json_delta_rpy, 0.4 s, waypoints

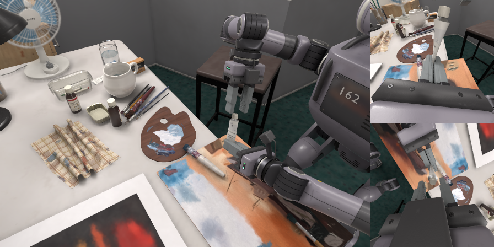R 471 -170 210, 28 23 -93, 95 -23 22, 34. L 505 -144 106, 3 -97 -25, -96 4 -29, 6. Camera 871 218 663, -38 -62 -69, -85 53 -2

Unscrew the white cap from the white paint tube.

{"right": {"position": {"x": 6.2, "y": 3.5, "z": -17.6}, "rotation": {"roll": -0.3, "pitch": 0.2, "yaw": 0.0}, "grip": 0.00}, "left": {"position": {"x": 0.0, "y": -0.1, "z": 0.2}, "rotation": {"roll": 0.1, "pitch": 0.0, "yaw": 0.0}, "grip": 0.05}}
